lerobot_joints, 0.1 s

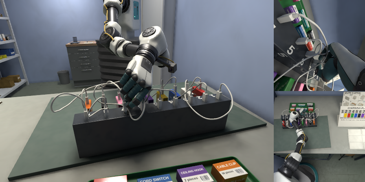R joints 24 46 55 -13 -71 28, 360 -763 147, -49 -43 -76, 58 -81 8, 4, tips 16 33 108, 19 59 109, 7 45 62, -10 42 56, -22 41 51. Torso joints 423. Base. Camera 547 -1096 347, -37 84 -39, 92 40 -2
{"j1.pos": 24.4, "j2.pos": 46.4, "j3.pos": 55.1, "j4.pos": -13.3, "j5.pos": -71.4, "j6.pos": 27.5, "grip.pos": 4, "thumb_x.pos": 16.4, "thumb_y.pos": 33.2, "thumb_z.pos": 107.6, "index_x.pos": 18.6, "index_y.pos": 58.9, "index_z.pos": 109.4, "middle_x.pos": 6.6, "middle_y.pos": 45.4, "middle_z.pos": 62.4, "ring_x.pos": -9.8, "ring_y.pos": 42.5, "ring_z.pos": 55.8, "little_x.pos": -21.8, "little_y.pos": 41.4, "little_z.pos": 50.9, "t1.pos": 422.9, "forward.pos": 0.0, "left.pos": 0.0, "turn_left.pos": 0.0}

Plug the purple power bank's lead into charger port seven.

{"j1.pos": 24.4, "j2.pos": 46.2, "j3.pos": 54.5, "j4.pos": -13.4, "j5.pos": -71.0, "j6.pos": 27.7, "grip.pos": 0, "thumb_x.pos": 20.8, "thumb_y.pos": 59.1, "thumb_z.pos": 89.5, "index_x.pos": 23.4, "index_y.pos": 34.8, "index_z.pos": 90.5, "middle_x.pos": 6.6, "middle_y.pos": 45.4, "middle_z.pos": 62.4, "ring_x.pos": -9.9, "ring_y.pos": 42.7, "ring_z.pos": 55.7, "little_x.pos": -21.5, "little_y.pos": 41.9, "little_z.pos": 51.2, "t1.pos": 422.9, "forward.pos": -0.1, "left.pos": 0.0, "turn_left.pos": 0.0}
